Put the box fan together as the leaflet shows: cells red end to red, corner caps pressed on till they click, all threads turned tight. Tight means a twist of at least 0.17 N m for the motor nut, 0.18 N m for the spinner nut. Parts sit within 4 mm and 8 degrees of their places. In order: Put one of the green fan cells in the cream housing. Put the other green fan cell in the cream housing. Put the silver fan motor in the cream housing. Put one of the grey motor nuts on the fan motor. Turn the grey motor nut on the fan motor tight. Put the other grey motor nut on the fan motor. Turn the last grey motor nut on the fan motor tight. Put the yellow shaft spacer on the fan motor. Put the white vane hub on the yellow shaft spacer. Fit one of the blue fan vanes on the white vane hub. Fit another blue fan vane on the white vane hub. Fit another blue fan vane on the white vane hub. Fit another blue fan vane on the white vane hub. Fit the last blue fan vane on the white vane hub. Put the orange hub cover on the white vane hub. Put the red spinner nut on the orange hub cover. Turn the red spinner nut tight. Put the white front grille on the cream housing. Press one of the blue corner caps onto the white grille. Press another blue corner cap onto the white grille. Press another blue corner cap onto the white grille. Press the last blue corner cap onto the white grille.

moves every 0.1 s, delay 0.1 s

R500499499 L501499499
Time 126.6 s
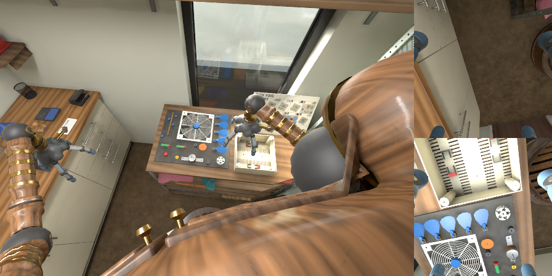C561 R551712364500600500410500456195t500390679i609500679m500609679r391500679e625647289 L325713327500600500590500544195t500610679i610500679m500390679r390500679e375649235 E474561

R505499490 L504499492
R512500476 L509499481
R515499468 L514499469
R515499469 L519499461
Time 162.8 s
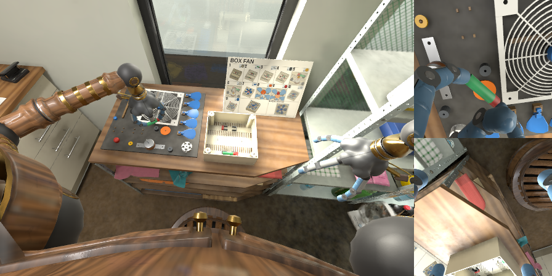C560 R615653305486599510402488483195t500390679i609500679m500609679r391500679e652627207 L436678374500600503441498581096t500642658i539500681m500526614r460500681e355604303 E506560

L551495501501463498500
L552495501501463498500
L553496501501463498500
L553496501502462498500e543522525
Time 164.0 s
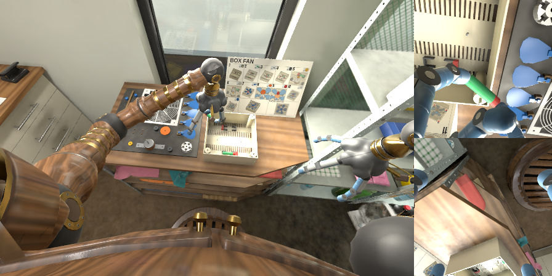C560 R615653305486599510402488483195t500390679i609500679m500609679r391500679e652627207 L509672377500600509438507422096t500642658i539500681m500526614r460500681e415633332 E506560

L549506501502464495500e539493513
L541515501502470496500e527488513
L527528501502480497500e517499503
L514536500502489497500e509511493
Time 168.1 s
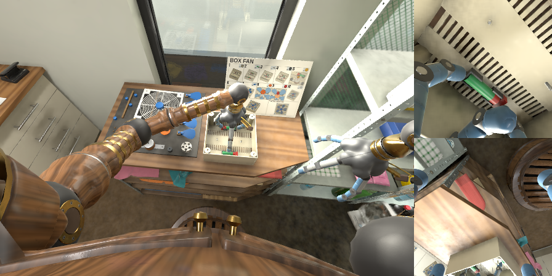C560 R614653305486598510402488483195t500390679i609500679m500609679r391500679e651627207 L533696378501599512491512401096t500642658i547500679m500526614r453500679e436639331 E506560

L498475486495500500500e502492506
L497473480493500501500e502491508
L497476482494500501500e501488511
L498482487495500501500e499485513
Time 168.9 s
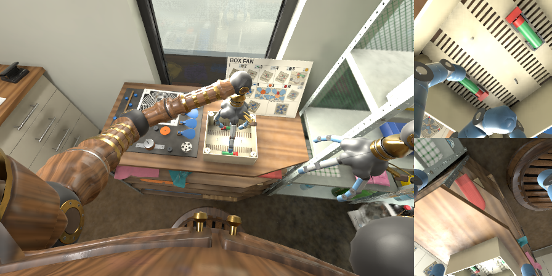C560 R614653305486598510402488483195t500390679i609500679m500609679r391500679e651627207 L532682369500600501491501400096t500642658i547500679m500526614r453500679e435632336 E506560

L499499499
hold
L495492499500499500500t500462521i495500500m500464550r505500500e497491506
L489478498500497500500t500457521m500432565e487478514
L474475496500494499500t500465513e469469517
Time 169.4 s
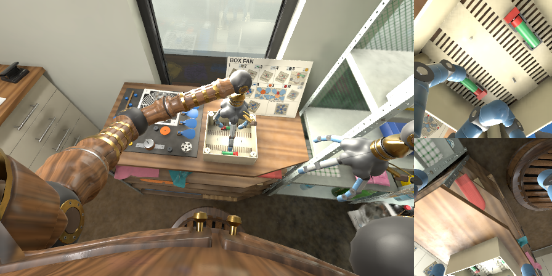C560 R614653305486598510402488483195t500390679i609500679m500609679r391500679e651627207 L531680368500600501492501400089t500620673i545500679m500512644r455500679e434631337 E506560

L454486492499490500500t500481503e448465513
L438495489499487500500t500485501e437473501
L434497488499486500500t500484500e434478491
L434498488498486500500t500483500e438486482
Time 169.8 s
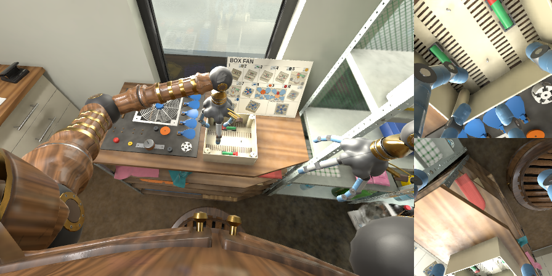C560 R614653305486598510402488483195t500390679i609500679m500609679r391500679e651627207 L510675365500600502508502400110t500589679i542500679m500459679r458500679e412618341 E506560

L434499489498486500500t500483500e442497472
L435499488499486500500t500487500e445504465
L435499488499486500500t500489500e448503461
L435499489499486501500t500488500e451502458
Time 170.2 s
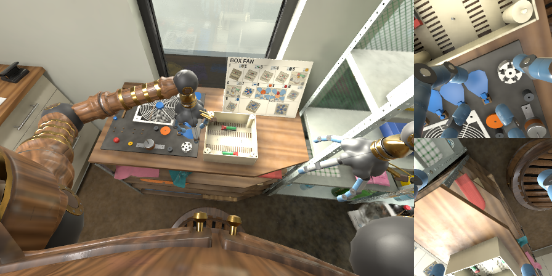C560 R615653305486598510402488483195t500390679i609500679m500609679r391500679e652627207 L481674360501600501530501405091t500569679i542500679m500458679r458500679e386616329 E506560

L434498489499486501500t500488500e454501454
L434499488499486501500t500487500e457499451
L434499488499486501500t500487500e460497449
L436499489499486500500t500487500e465496448
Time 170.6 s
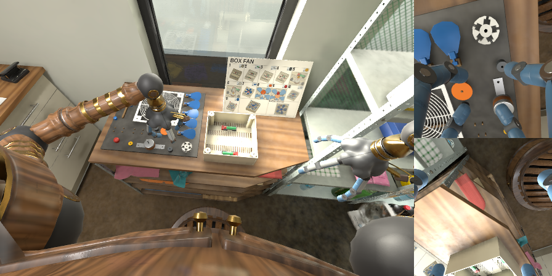C560 R615653305486598510402488483195t500390679i609500679m500609679r391500679e652627207 L453674355500600501549501413075t500553679i542500679m500458679r458500679e364616307 E506560

L439501490499486500500t500496498i492500497m500507498r508500497e470495449
L452508492499489501500t500498500i499500500m500500501r501500500
L472518495499494501500t500498500m500499500r499500500
L489518498m500497501
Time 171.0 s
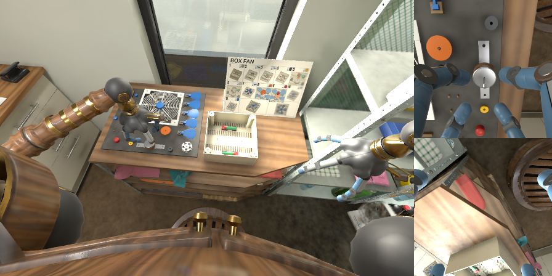C560 R615653305486598510402488483195t500390679i609500679m500609679r391500679e652627208 L430676351501600500564500423064t500545679i539500678m500461679r461500678e352615284 E506560

L497509499500499501500t500498500i502500500
hold
hold
hold
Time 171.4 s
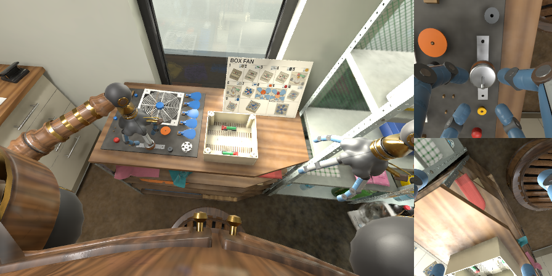C560 R615653305486599510402488483195t500390679i609500679m500609679r391500679e652627208 L428680351500600500565500424064t500542679i542500679m500459679r459500679e351617281 E506560

hold
hold
L501499500
hold
hold
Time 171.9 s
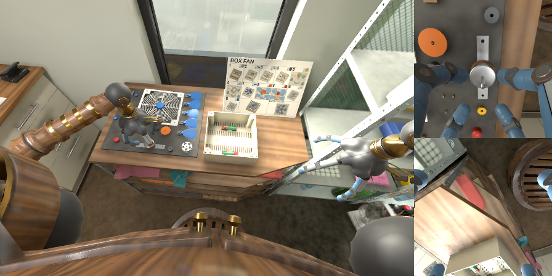C560 R615653305486599510402488483195t500390679i609500679m500609679r391500679e652627208 L428680351500600500565500424064t500542679i542500679m500459679r459500679e351617281 E506560

hold
L500514499
L500529499
L499531499e504510494
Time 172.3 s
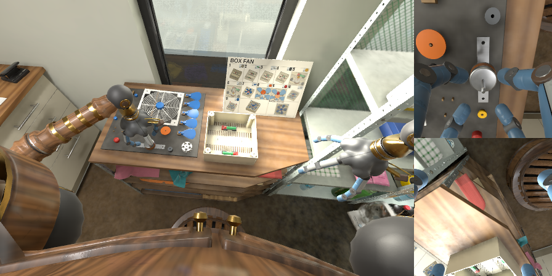C560 R615653305486599510402488483195t500390679i609500679m500609679r391500679e652627208 L428685351500600500565500424064t500542679i542500679m500459679r459500679e352618281 E506560

L500527499e502507495
L500520499
L500513498
L499506499501500500500
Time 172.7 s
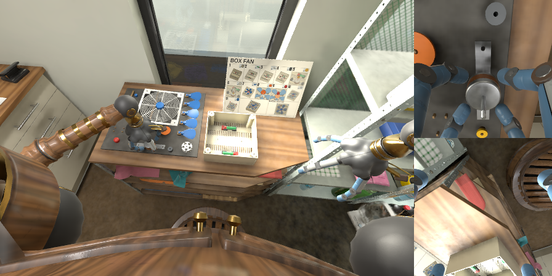C560 R615653305486599510402488483195t500390679i609500679m500609679r391500679e652627208 L429696351500600499565500424064t500542679i542500679m500459679r459500679e353622279 E506560

hold
hold
Lt500497500i498500500m500503500r502500500
Lt500492500i492500500m500509500r508500500
Lt500489500i489500500m500511500r511500500
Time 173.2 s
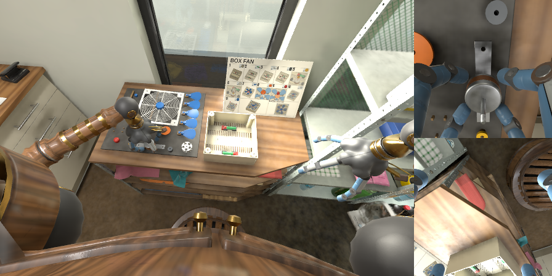C560 R615653305486599510402488483195t500390679i609500679m500609679r391500679e652627208 L428697351500600500565500424062t500541679i541500679m500459679r459500679e354623278 E506560

Lt500497499i495500499m500505498r504500499
Lt500491496i487500495m500514494r513500495
Lt500485493i480500490m500522489r521500490
Lt500481491i475500487m500526487r526500487
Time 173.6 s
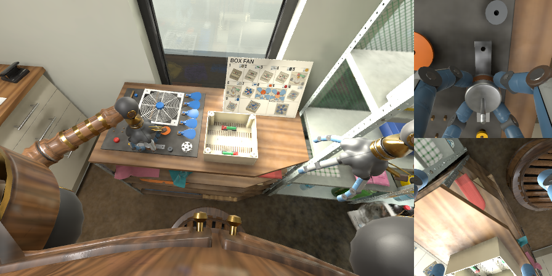C560 R615653305486599510402488483195t500390679i609500679m500609679r391500679e652627208 L428697351500600500565500424047t500534678i533500678m500467678r467500678e354623278 E506560

Lt500481490i474500486m500527485r526500486
hold
Lm500527486
Lr526501486
L500497499
L500489499
L500479499
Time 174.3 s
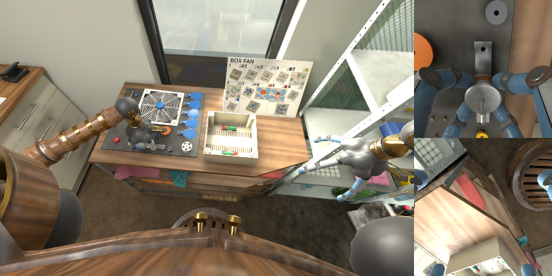C560 R615653305486599510402488483195t500390679i609500679m500609679r391500679e652627208 L428697351500600500565500424044t500532678i532500677m500468678r468500678e354623278 E506560

L500466499
L503455500e495484513
L520455501e502486528
L540463503e508478549
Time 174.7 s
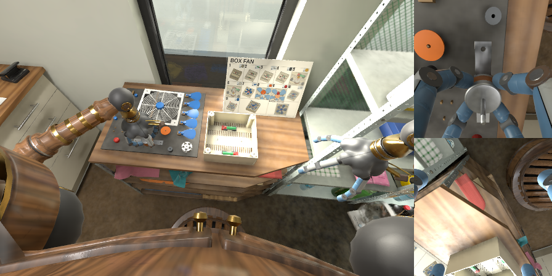C560 R615653305486599510402488483195t500390679i609500679m500609679r391500679e652627208 L429683351500600501565500424044t500532678i532500677m500468678r468500678e352618281 E506560

L556478504e520483560
L564491505e535500559
L567497504e544511554
L566497504e548511550
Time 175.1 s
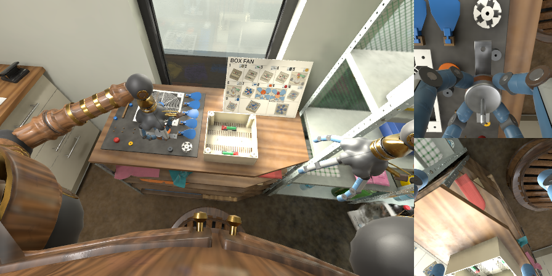C560 R615653305486599510402488483195t500390679i609500679m500609679r391500679e652627208 L452672353499600500565500424044t500532678i532500677m500468678r468500678e361613304 E506560

L565496504e551509546
L566496503500501499500e554507543
L565497504e553496543
L565497504501501499500e552483544
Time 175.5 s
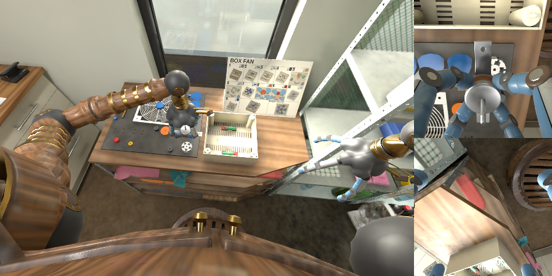C560 R615653305486599510402488483195t500390679i609500679m500609679r391500679e652627207 L481671355499600499565500424044t500532678i532500677m500468678r468500678e383617326 E506560

L565496505e554485538
L564497505e559494529
L562503504e558499521
L557512503e553503513
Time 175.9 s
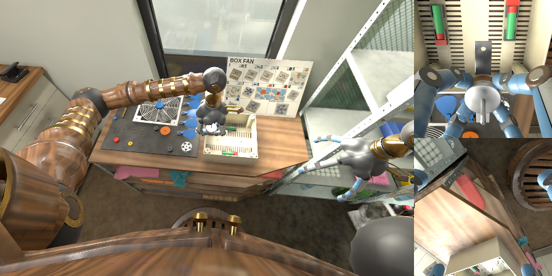C560 R615653305486599510402488483195t500390679i609500679m500609679r391500679e652627207 L511670358499600499565500424044t500532678i532500677m500468678r468500678e409612343 E506560

L542525503e539509504
L525536503e523514497
L510536501e510515494
L501529500e502512494
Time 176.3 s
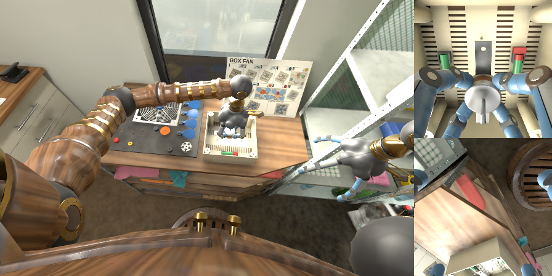C560 R614653305486599510402488483195t500390679i609500679m500609679r391500679e651627207 L530682359499600499565500424044t500532678i532500677m500468678r468500677e427616346 E506560

L498516501
L498504500
hold
Lm499527486
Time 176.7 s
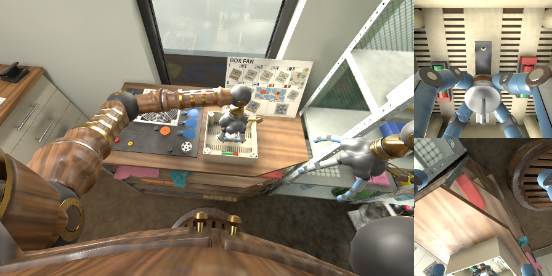C560 R614653305486599510402488483195t500390679i609500679m500609679r391500679e651627207 L532690360500600500564500424044t500532678i532500677m500468678r468500677e428619345 E506560

hold
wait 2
L498499500
hold
hold
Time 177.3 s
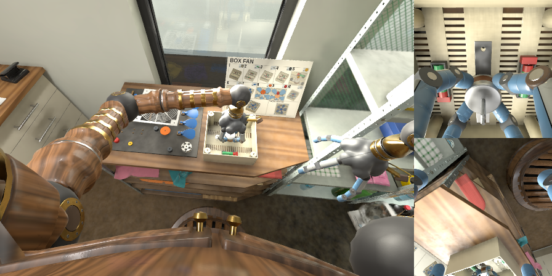C560 R614653305486598510402488483195t500390679i609500679m500609679r391500679e651627207 L531690360500600500564500424044t500532678i532500677m500468678r468500678e428619345 E506560

L499498499
hold
L499501498
L499505498
L499508499
L499507499
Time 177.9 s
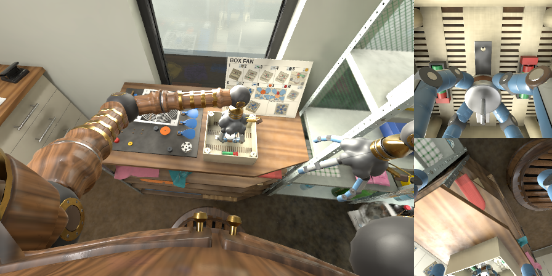C560 R614653305486598510402488483195t500390679i609500679m500609679r391500679e651627207 L531691360500600500564500424044t500532678i532500677m500468678r468500678e428620344 E506560

L499506498
L499506499
L499507499
L499508499
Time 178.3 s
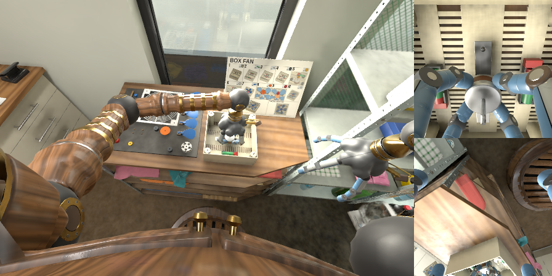C560 R614653305486598510402488483195t500390679i609500679m500609679r391500679e651627207 L531695359500600500564500424044t500532678i532500677m500468678r468500678e428622343 E506560

L499506499
L499502499
hold
hold
L499500499t500490496i487501494m499514494r514501494
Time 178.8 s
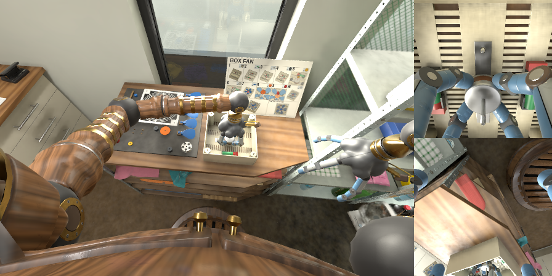C560 R614653305486598510402488483195t500390679i609500679m500609679r391500679e651627207 L531698360500600500564500424046t500533678i533500678m500468678r467500678e428623342 E506560

Lt500501500i499500500m500501500r501500500
Li501500500m500499500r499500500
Lt500501500i501500500m500499500r499500500
L499501499t500501500i501500500m500498500r499500500
Lt500502500i502500500m500498500r498500500
Lt500504499i504500499m500496499r496500499
Lt500503500m500497500
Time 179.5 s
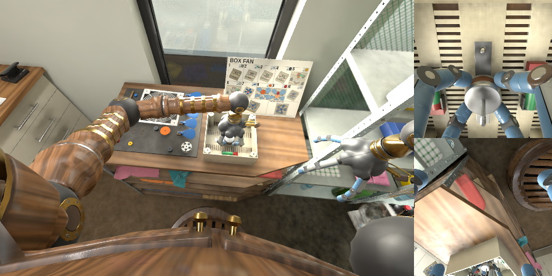C560 R614653305486598510402488483195t500390679i609500679m500609679r391500679e651627207 L531698359500600500564500424051t500536678i535500678m500465678r465500678e428623342 E506560

Lt500503500i503500500m500496500r497500500
Lt500502501i503500501m500497501r497500501
hold
Lt500501501i502500501r498500501
Lm500499500
hold
L499496499
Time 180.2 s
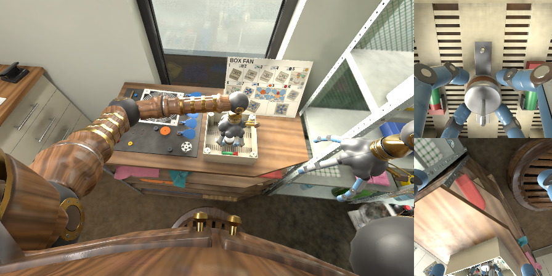C560 R614653305486598510402488483195t500390679i609500679m500609679r391500679e651627207 L531698359500600500564500424061t500540679i540500678m500460679r460500679e428623342 E506560

L499492499
L499489500e501493505
L499487500e501492505
L499489499e501495503
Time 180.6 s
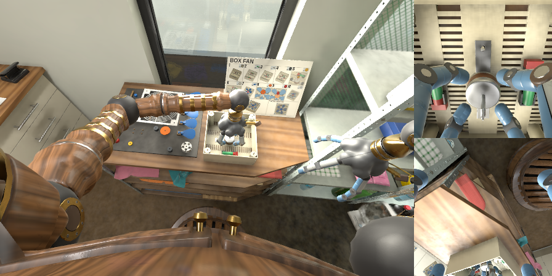C560 R614653305486598510402488483195t500390679i609500679m500609679r391500679e651627207 L531695360500600500565500424061t500540679i540500678m500460679r460500679e428621343 E506560

L499494499
L499498499
hold
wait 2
L498483499t500497499i498500500m500502500r502500500
